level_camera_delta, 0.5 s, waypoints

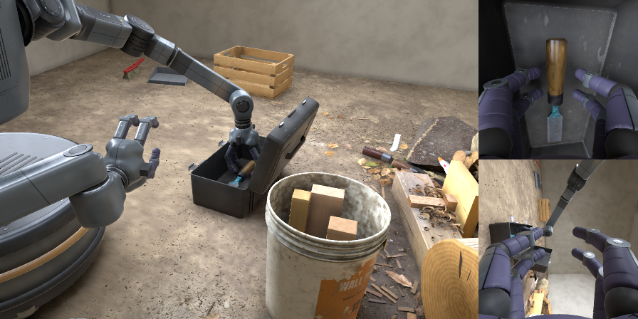R -201 417 860, 12 0 99, 0 -100 0, 52, tips 22 -36 176, 22 35 176, -22 35 176, -22 -36 176. L 61 774 1366, 12 99 -3, 90 -12 -43, 57, tips 22 39 176, 22 -38 175, -22 -39 176, -22 38 175. Camera 814, 2 47 88, 100 -4 0

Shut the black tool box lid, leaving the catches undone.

R500500500t500500500i500500500m500500500r500500500 L499400495500500501524t500514500i500485500m500486500r500514500
